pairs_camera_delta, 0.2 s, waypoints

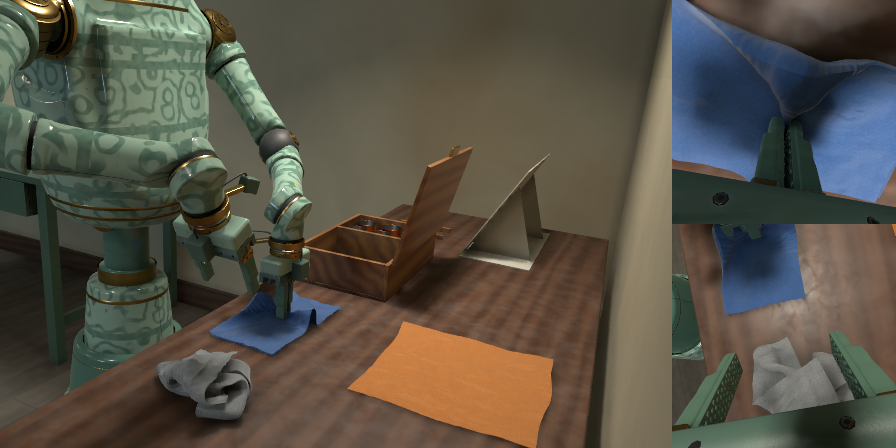R -169 86 918, 12 76 63, 89 20 -41, 78. L -105 173 1151, -7 96 27, 46 -21 86, 3. Base. Camera 516, 7 -96 -28

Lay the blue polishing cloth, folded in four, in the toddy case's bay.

R: position x=+0 y=+0 z=+0 | L: position x=+3 y=-38 z=-11 rotation rx=-0.1 ry=+0.6 rz=+0.6 grip=-3 | base forward=+0 left=+0 turn_left=+0.0
